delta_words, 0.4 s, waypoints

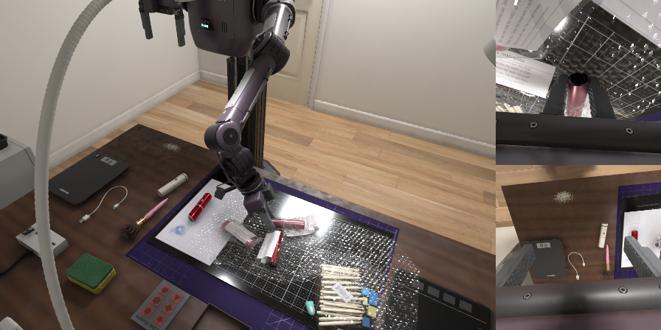R -235 299 939, 0 100 0, 87 0 -50, 110. L 72 687 590, 43 89 -16, 9 14 99, 25. Camera 716, 1 63 77, 100 -1 0

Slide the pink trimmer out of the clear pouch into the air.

R right 0 tipaway 0 L right 16 down 1 near 1 tipaway 0 close 25
